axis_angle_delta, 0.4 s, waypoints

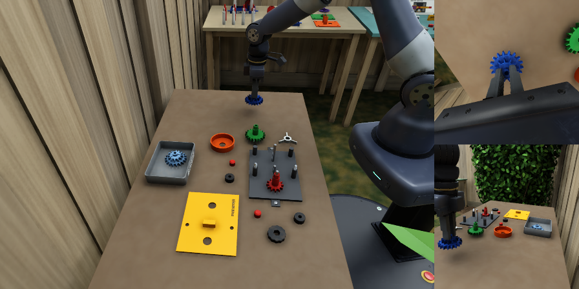R 408 -353 82, 0 0 -100, 22 97 0, 14. Base. Camera 671 557 617, -10 -76 -64, -99 14 -2

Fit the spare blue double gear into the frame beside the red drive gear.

position: 0.9 14.4 2.3; rotation: 0.21 0.10 0.97 2.0; gripper: 0.0
base: 0.0 0.0 0.0
